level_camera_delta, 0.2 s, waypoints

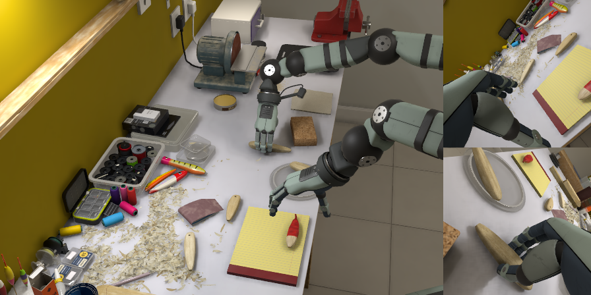R 103 904 1221, 0 100 0, -26 0 -97, 22, tips 13 19 105, 18 53 106, 4 55 105, -11 53 102. L 131 736 786, 0 100 0, 97 0 -26, 81, tips 13 10 103, 18 -89 104, 3 -89 105, -11 -90 102. Camera 920, -2 60 80, 100 3 0

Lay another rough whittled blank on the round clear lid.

R500497500500500500483t501516496i500494497m500498499r500497500 L500500500500500500500
